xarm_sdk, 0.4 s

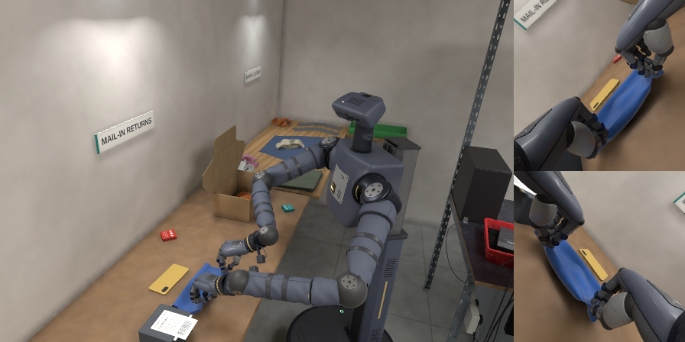R 569 85 844, 29 -16 -94, 94 -14 31, 0, tips 16 35 123, 21 48 125, 5 45 124, -13 47 121, -28 49 110. L 651 224 843, 29 -16 -94, -60 74 -31, 0, tips 14 -37 123, 21 -43 123, 2 -46 125, -12 -47 122, -28 -49 110. Base. Camera 666 1194 1742, -17 -90 -41, -98 17 3
right.set_servo_cartesian([569.1, 84.6, 844.0, 161.6, 6.5, 79.4])
right.set_gripper_position(0)
right.move_thumb(16.0, 35.0, 123.5)
right.move_index(21.2, 47.9, 124.8)
right.move_middle(5.4, 44.9, 124.5)
right.move_ring(-12.8, 47.3, 121.2)
right.move_little(-27.9, 49.4, 109.6)
left.set_servo_cartesian([650.8, 223.5, 843.4, -161.8, 6.6, -138.7])
left.set_gripper_position(0)
left.move_thumb(13.9, -37.1, 122.5)
left.move_index(21.1, -43.1, 123.1)
left.move_middle(2.4, -46.4, 125.1)
left.move_ring(-12.2, -46.7, 121.7)
left.move_little(-28.0, -49.3, 109.6)
base.move(0.0, 0.0, 0.0)

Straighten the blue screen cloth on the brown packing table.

right.set_servo_cartesian([549.7, 95.6, 833.1, 157.5, 7.9, 78.9])
right.move_thumb(18.9, 63.4, 110.6)
right.move_index(18.9, 31.8, 116.8)
right.move_middle(5.0, 38.4, 120.3)
right.move_ring(-12.8, 47.1, 121.1)
right.move_little(-27.8, 50.3, 109.5)
left.set_servo_cartesian([632.0, 233.9, 831.7, -158.0, 7.7, -138.1])
left.move_thumb(18.5, -61.7, 111.6)
left.move_index(18.4, -30.4, 116.7)
left.move_middle(5.1, -39.0, 120.4)
left.move_little(-27.9, -49.3, 109.6)
